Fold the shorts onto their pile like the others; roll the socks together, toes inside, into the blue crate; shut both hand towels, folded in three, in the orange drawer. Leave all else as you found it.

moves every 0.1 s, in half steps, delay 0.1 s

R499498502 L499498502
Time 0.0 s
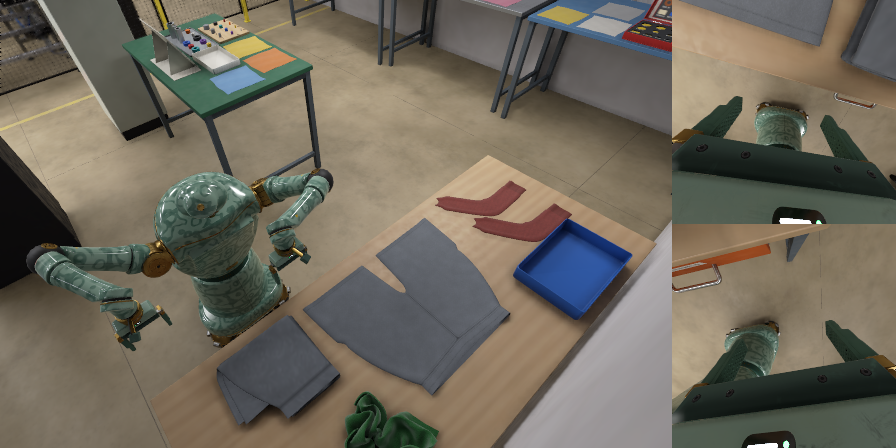C549 R340770381500600499424499435110e276710416 L447769434499600500425499434110e476726500

E510496
E534488
E567475
E599463
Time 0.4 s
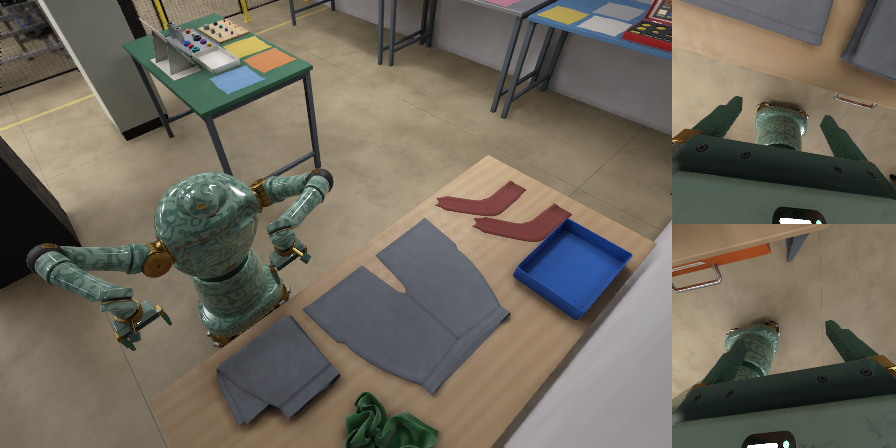C549 R340770382500600499424499435110e276710416 L447769434499600500425499434110e476726500

E621455
E628452
E618456
E593465
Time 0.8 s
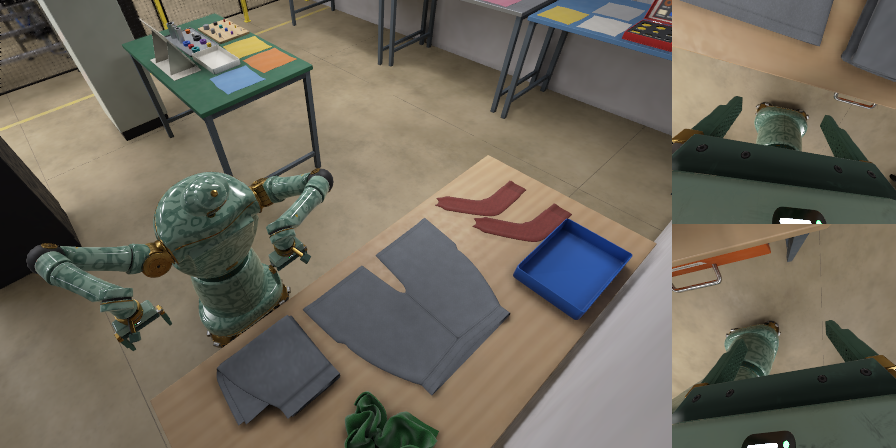C549 R340770382500600499424499435110e276710416 L447769434499600500425499434110e476726500

E557479
hold
hold
hold
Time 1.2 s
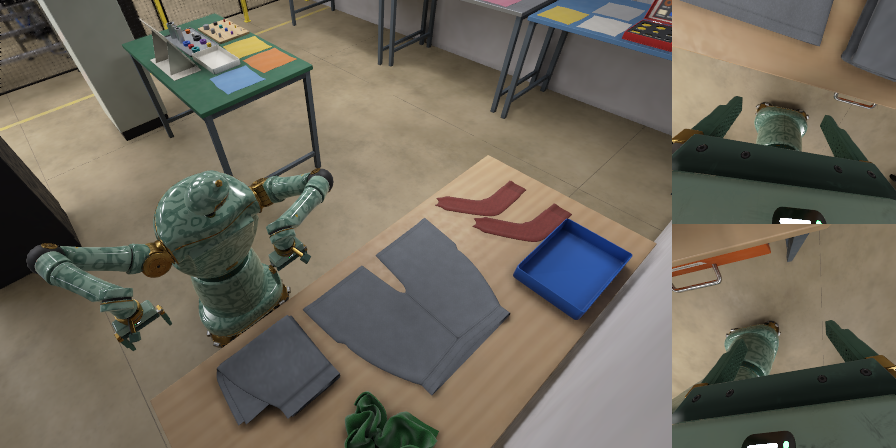C549 R340770382500600499424499435110e276710416 L447769434499600500425499434110e476726500

hold
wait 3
R498496501 L498494501
R498488501e499490503 L498486501e493482505
R499478503e500476504 L499478503e488470507
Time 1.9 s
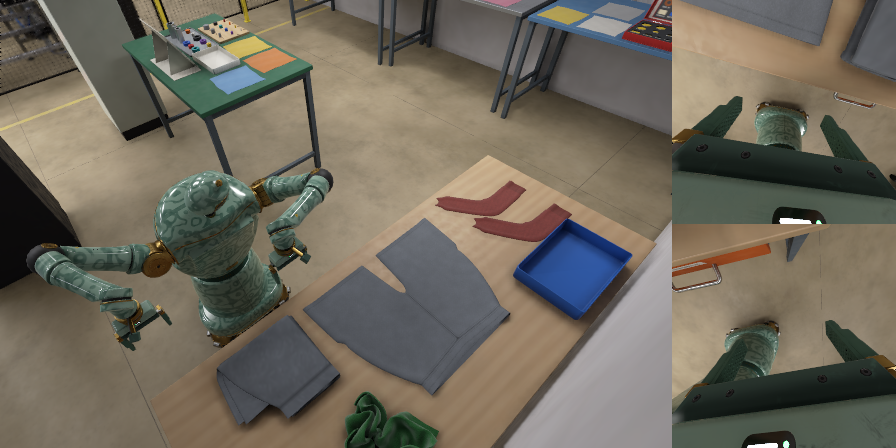C549 R340769382500600499424500435110e276710416 L447769434499600500425499434110e476726500

R497470503e501464508 L497472503e487464510
R497466503499500498500e502456510 L497466503e486462508
R498462501e502450510 L499460503499500498500e484458509
R498454501e505446511 L499452503e481452510
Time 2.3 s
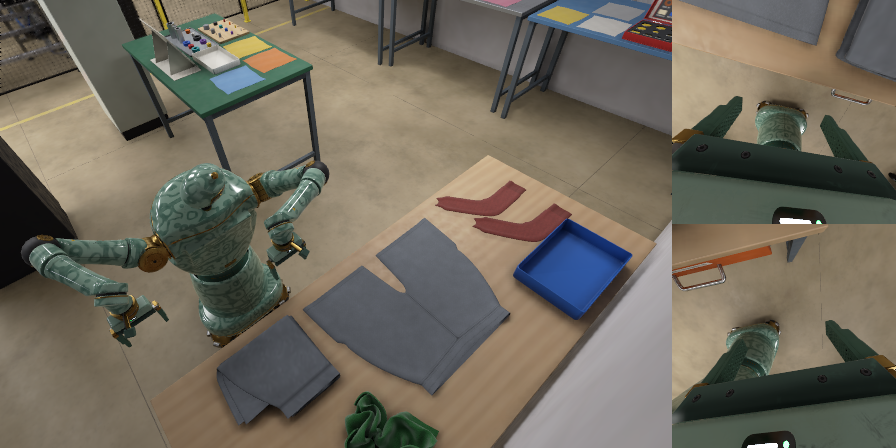C549 R340762382501600499424500435110e276703418 L447762434499600500425499434110e473718502

R497446503498500501500e505446513 L499448503e478448509
R499450503e505448511 L498452501e480454509
R498454501e503450507 L498454501e483456505
R498456501e502450506 L500454500e483456507
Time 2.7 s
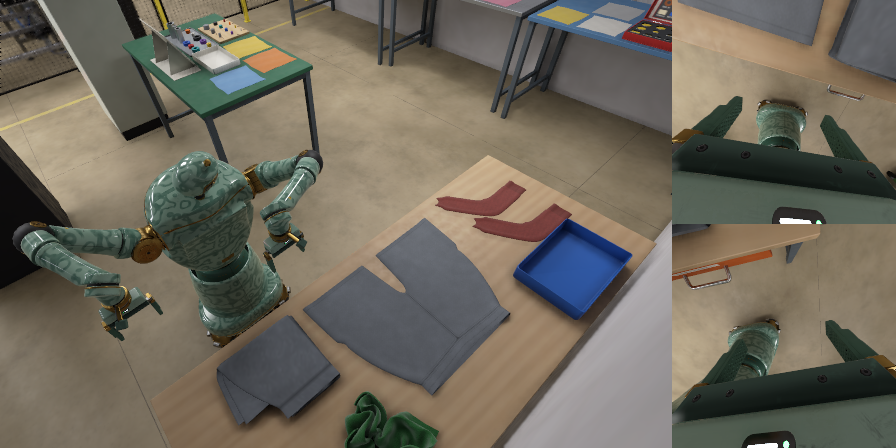C549 R340752382500600499424499435110e277691420 L446751435500600499425499434110e468707504

R498456501e502450506 L501454502e483456507
R499456503e502452506 L499458503e483458507
R500456500e502454506 L498458501e483458505
R500460500e502456504 L498460501e484460504
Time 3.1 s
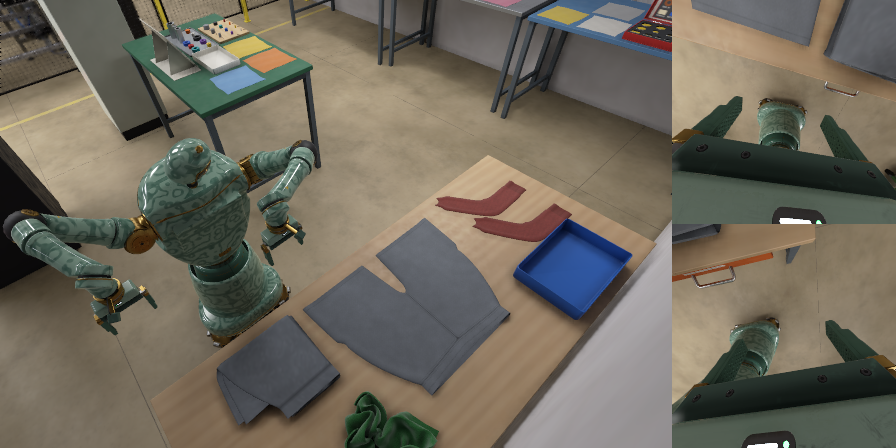C549 R340742382500600499424499435110e278681422 L446742435500600499425499434110e465698505

R498458501e502456504 L500458500e484460504
R498454501e501454506 L500454500e484458504
R498456501e502454506 L499456503e484460504
R500460500e502456504 L499460503e486462504
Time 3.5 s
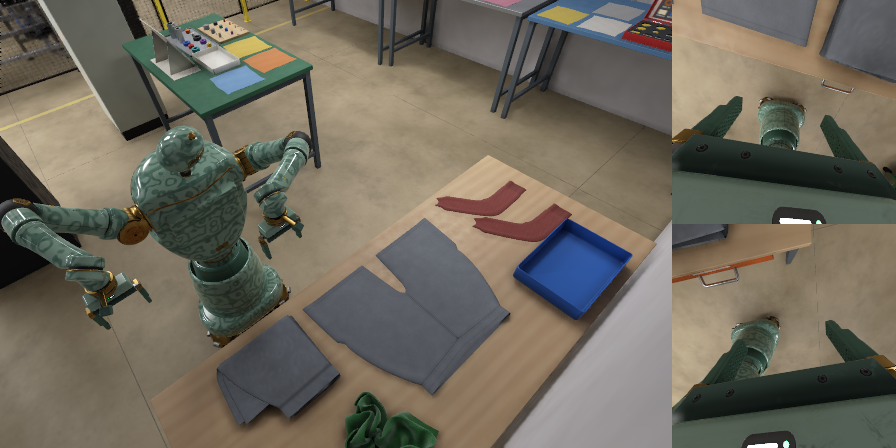C549 R340733382500600499424499435110e279671423 L446732435500600499425499434110e461689505

R501458502e502458504 L500458500e484460504
R500456500e502458504 L500456500e484460503
R498458501e501458502 L498458501e486462502
R498458501e501458502 L498458501e486462502
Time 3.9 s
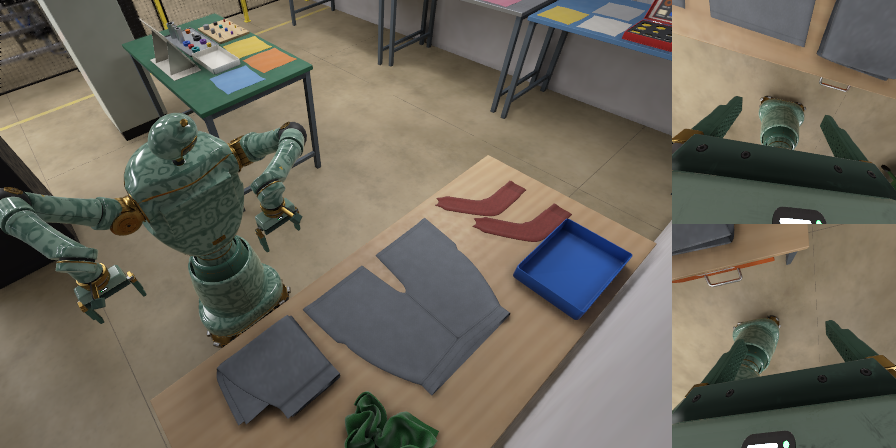C549 R340724382500600499424499435110e279661423 L446723435500600499425499434110e457680506

R500458500e499458503 L500458500e486460502
R501456502e501458502 L500456500e486460502
R500454500e501458502 L501456502e486460502
R498454501e501458502 L501454502e486460502
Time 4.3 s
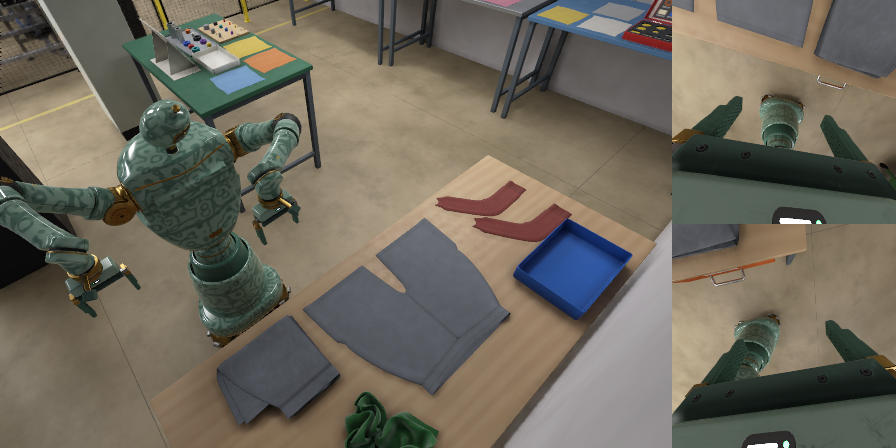C549 R340715382501600499424499435110e280652424 L446714435500600499425499434110e454672506

R498456501e501458502 L500456500e485460500
R500456500e501458502 L500456500e485460500
R500458500e501460502 L500458500e487462499
R500458500e500462500 L500458500e487464499
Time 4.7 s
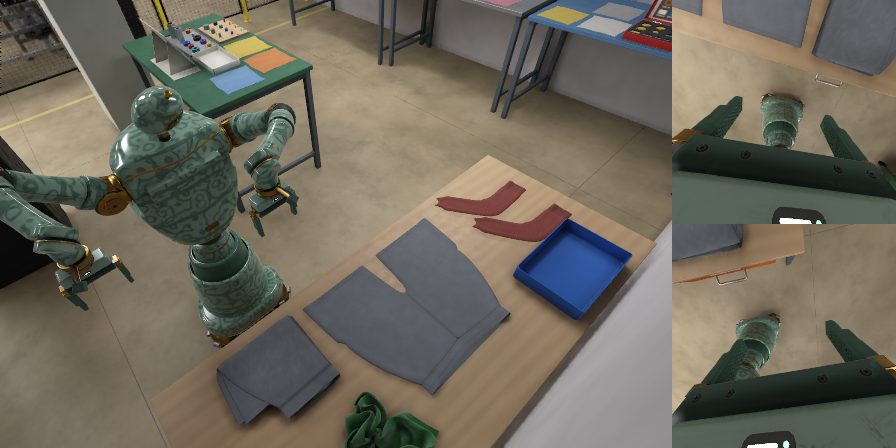C549 R340705382501600499424500435110e280643424 L447705435500600499425499434110e451663506

R500458500e501462502 L500458500e487464499
R500460500e503462501 L500460500500500500500e488466498
R500460500e502462499 L499460503e488466498
R500460500e500462500 L498462501e488464498
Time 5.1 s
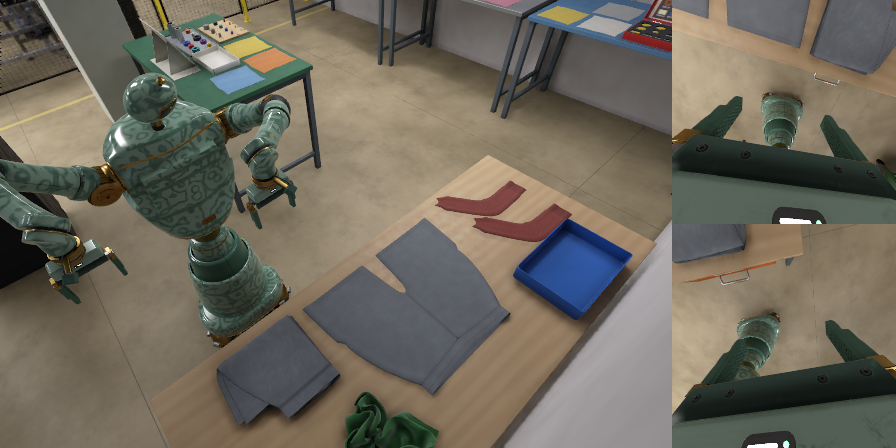C549 R340697382501600499424500435110e280634424 L447696434500600499425499434110e448656506

R499460503e502462499 L500460500e488466498
R500458500500500500500e502462499 L500460500e488466497
R500460500e502462499 L500460500e488466498
R500464500e502464499 L500464500e490468498
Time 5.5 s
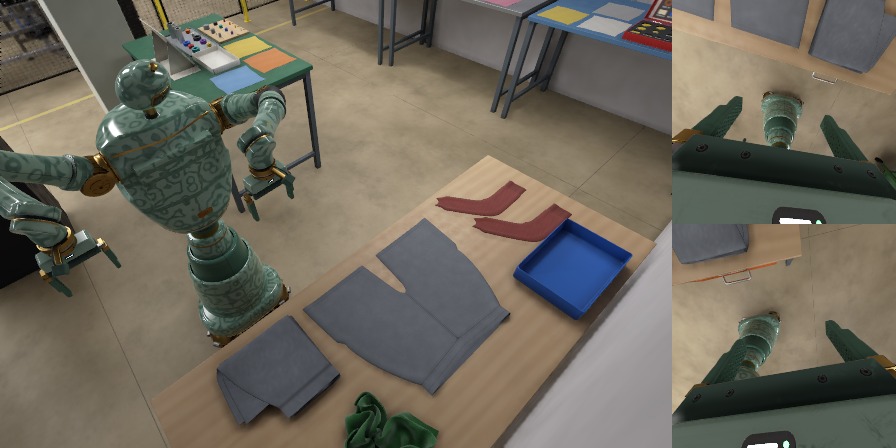C549 R340688382500600499424500435110e281626424 L447688434500600499425499434110e445648506

R500470500e501466497 L500472500e495472498
R500478500e501474497 L500478500500500500500e497480497
R500486500500500500500e501484497 L501486502e497490499
Re501494497
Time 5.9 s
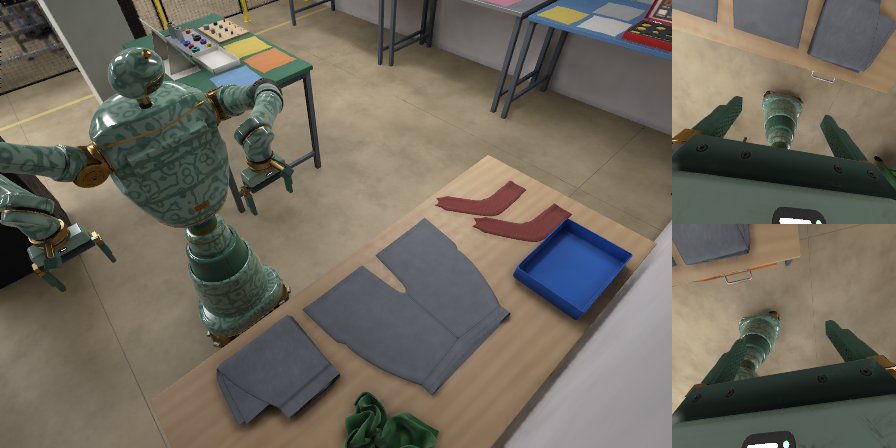C549 R340682382500600499424499435110e281619424 L447682434500600499425499434110e444642505

L500498500
L500498500
R499498503
hold
hold
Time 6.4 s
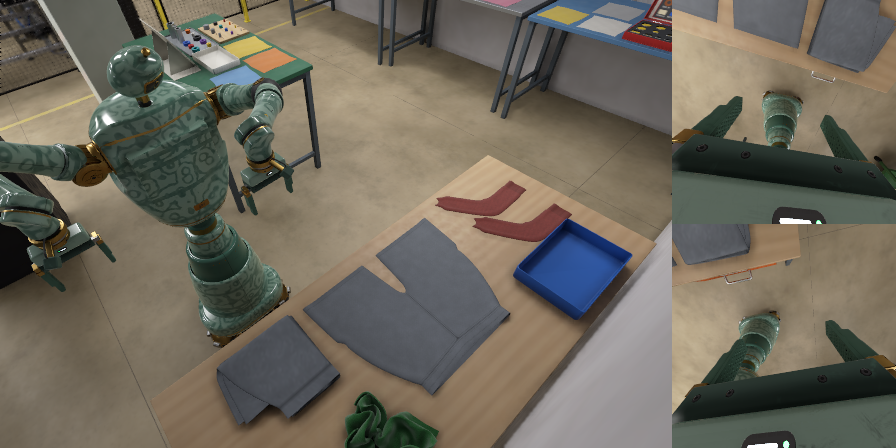C549 R340682381500600499424500435110e281618424 L447682434500600499425499434110e444642505

R500504500e502508499 L500506500501500502500e501512497
R500520500e504520498 L500520500e507528495
R502536499501500502500e503534497 L502536499e512542497
R502548499e502540495 L502548499e515546500
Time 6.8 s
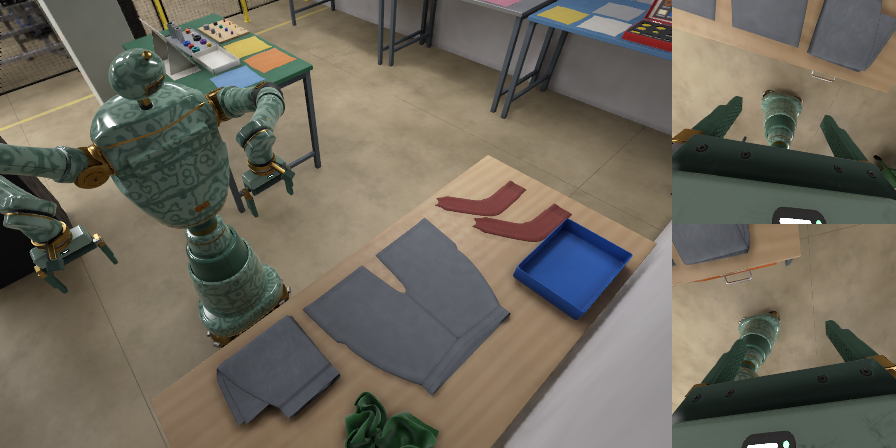C549 R340686381500600499424499435110e281620423 L447685434499600500425499434110e445645505

R500552500e500542496 L500554500e517548499
R498544501e499540498 L498546501e515544500
R498540501e499540498 L499538503e513540499
R501540502e499540498 L501538502e513538499
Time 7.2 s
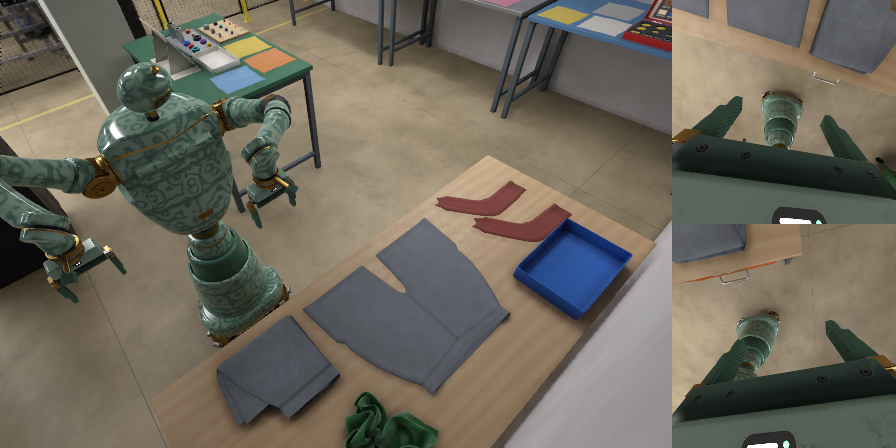C549 R340696381499600499424499435110e281629422 L447697434499600500425499434110e448655505

R501540502e499540498 L500540500e513538499
R499538503e498538501 L498538501e513536499
R499534503e499536503 L497532503e512532502
R497522503e498532505 L498520505e507524501
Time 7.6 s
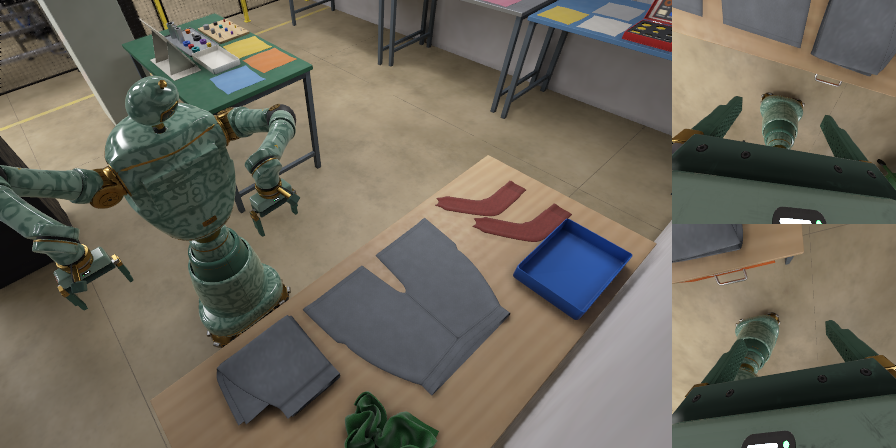C549 R341705381500600499424499435110e281638422 L447705434499600500425499434110e451663505

hold
hold
R499496503499500498500
hold
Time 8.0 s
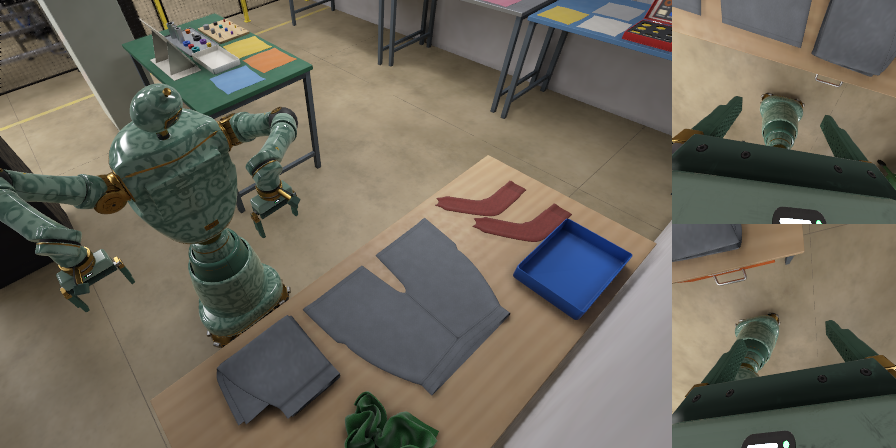C549 R340707381500600499424499435110e281642423 L447707434499600500425499434110e452666505

hold
L500500500
B501501500
B502502500
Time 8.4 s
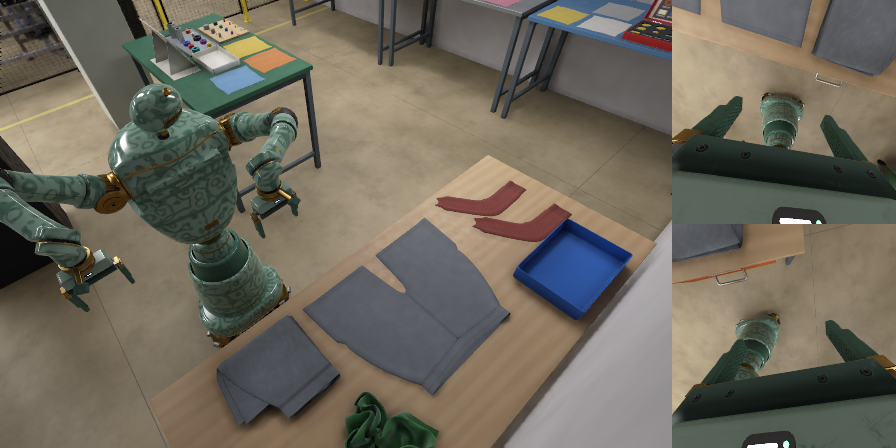C549 R340707381500600499424499435110e281642423 L447707434499600500425499434110e452666505

B504504500
B505506500
B507508500
B508509500
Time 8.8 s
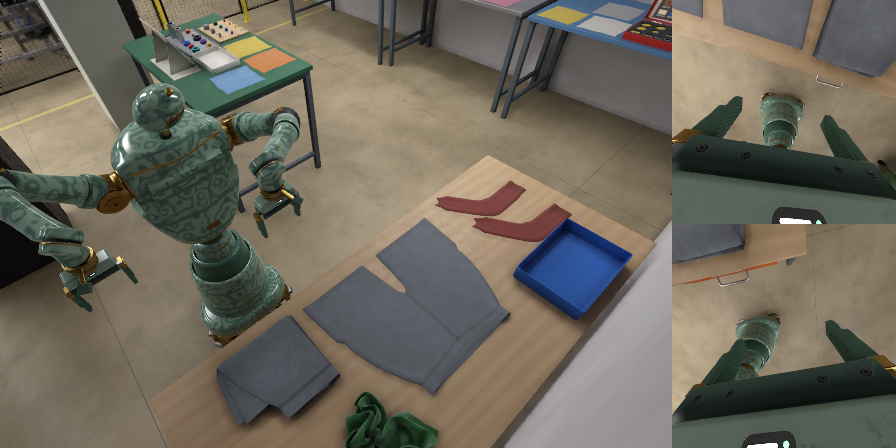C549 R343707381500600499424500435110e283642423 L450707434499600500425499434110e454666505

B510510500
B511512500
B512514500
B513515500
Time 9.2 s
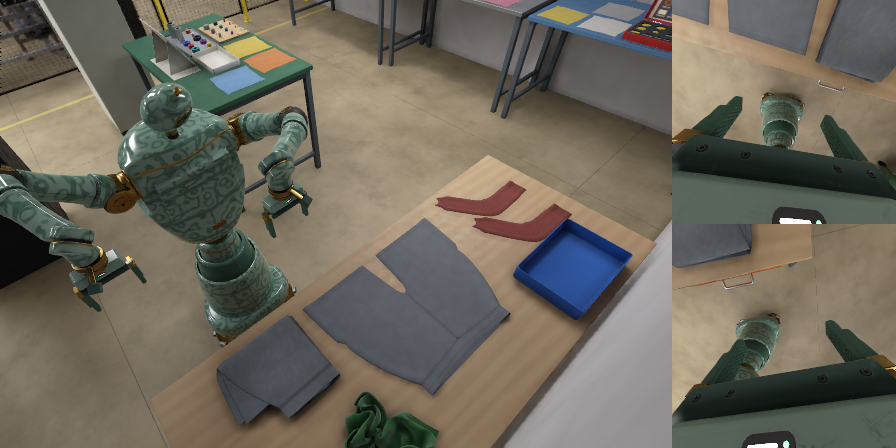C549 R349707381500600499424500435110e289642422 L456707434499600500425499434110e460666505

B515516500
B516518500
B518520500
B519521501
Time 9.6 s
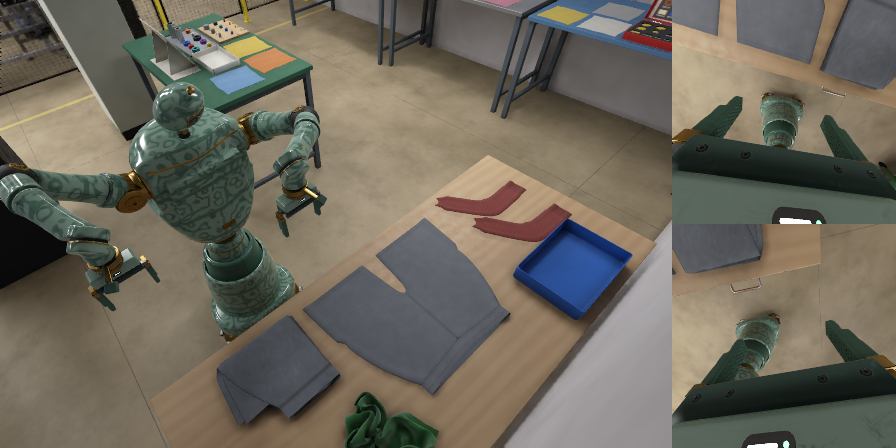C549 R359707381500600499424500435110e298642422 L466707433499600500425499434110e470666505

B520522501
B520522500
B521523500
B522525500
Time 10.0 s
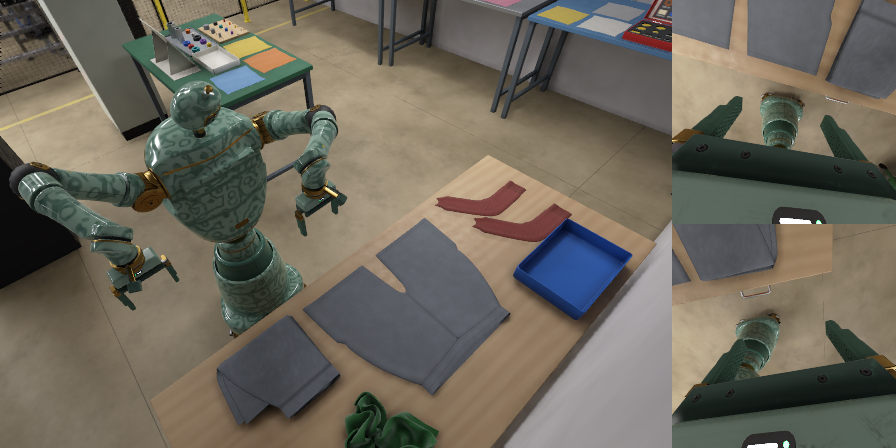C549 R372707381500600499424500435110e311642422 L479707433499600500425499434110e482666505

B524526500
B524527500
B525528501
B525528500
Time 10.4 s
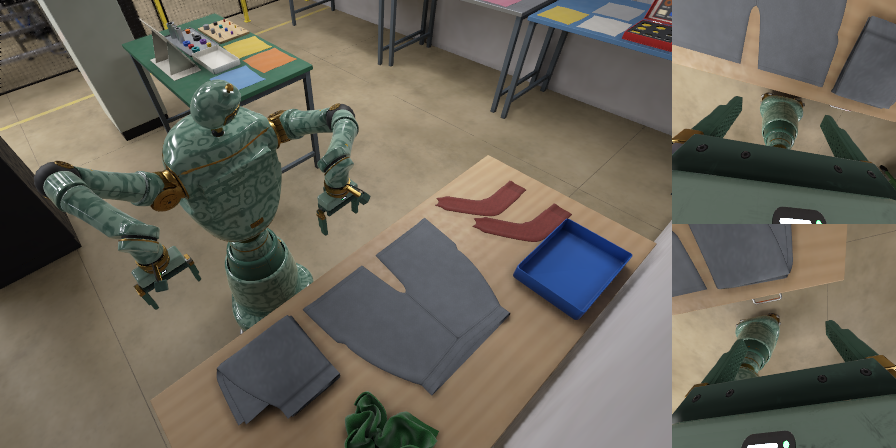C549 R388707381500600499424500434110e326642422 L494707433499600500425499434110e497666504

B526529500
B526529500
B527530500
B527530500
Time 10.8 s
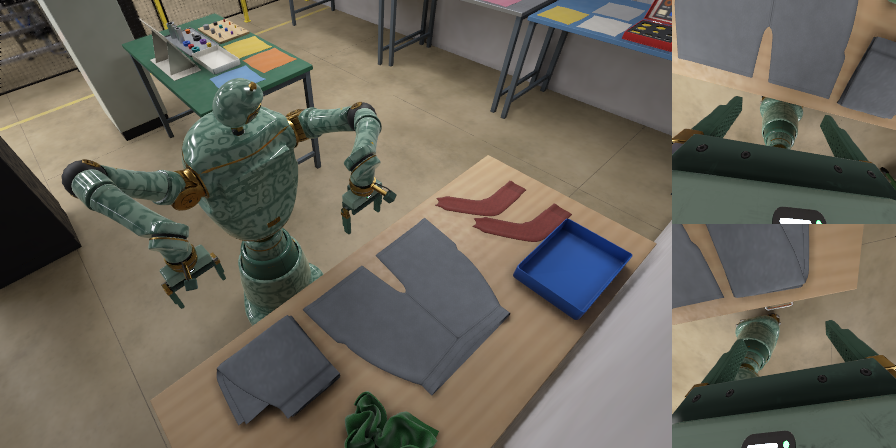C549 R405707380500600499424499434110e343642422 L511707433499600500425499434110e514666504

B528530501
B528530501
B528531500
B527531500
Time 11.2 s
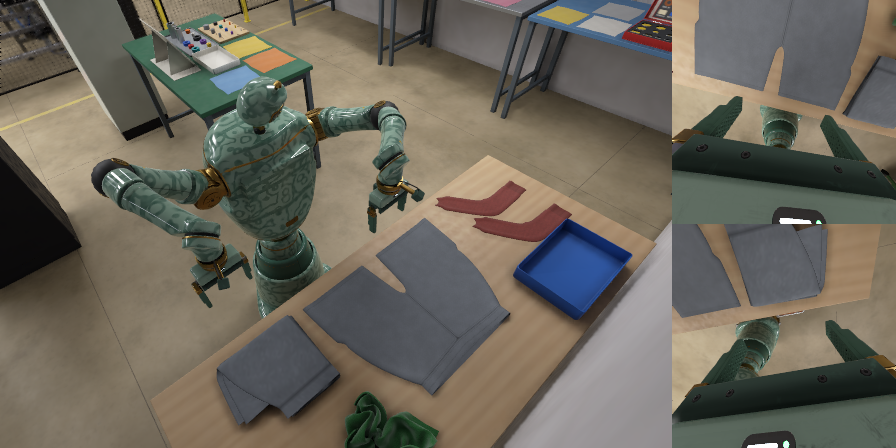C549 R423707380500600499425500434110e361642421 L529707433499600500425499434110e532666504

B527530500
B527530500
B527530500
B527530501
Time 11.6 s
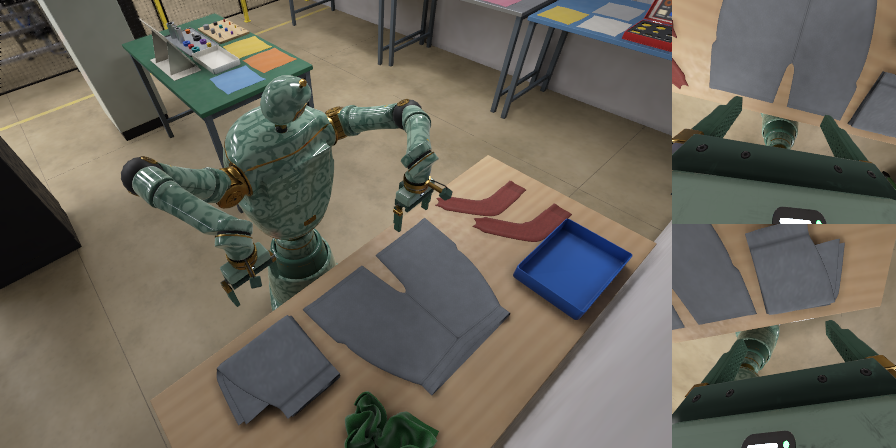C549 R440707380500600499425500434110e378642421 L547707433499600500425499434110e550666504

B526529501
B526529500
B525528500
B525527500
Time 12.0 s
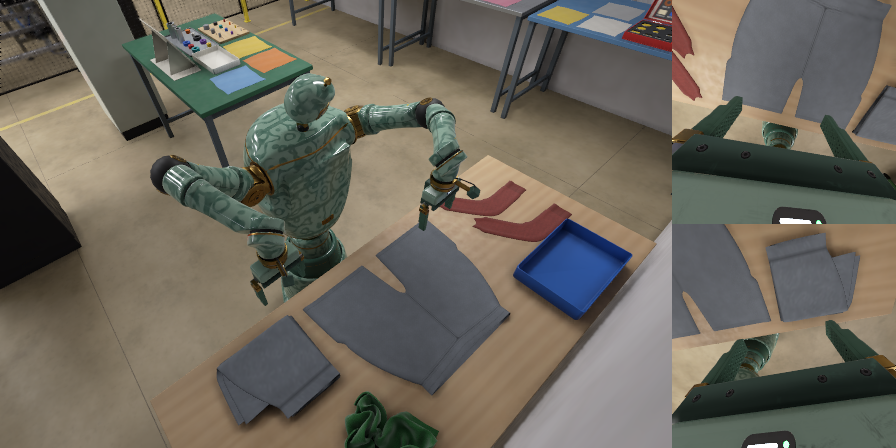C549 R458707380500600499425500434110e396642420 L564707433499600500425499434110e567666504

B524526500
B523526500
B522525500
B522524500
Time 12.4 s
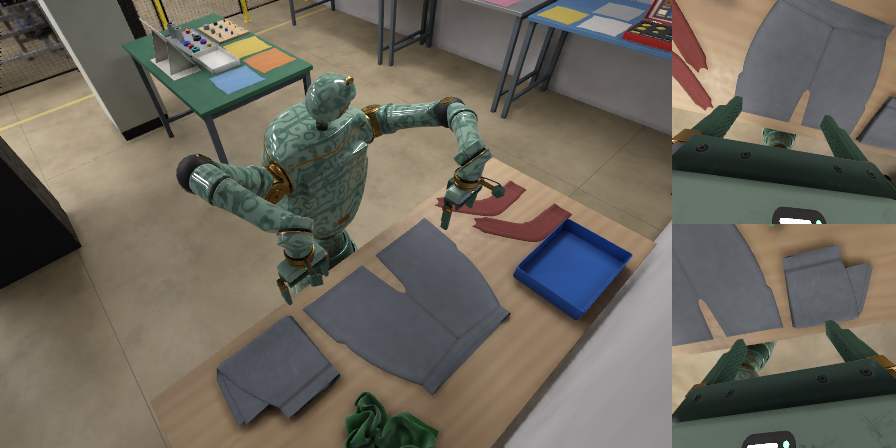C549 R473707379500600499425500434110e411642420 L579707432499600500425499434110e582666504

B521522501
B519521501
B518520500
L499498503499500498500 B517519500
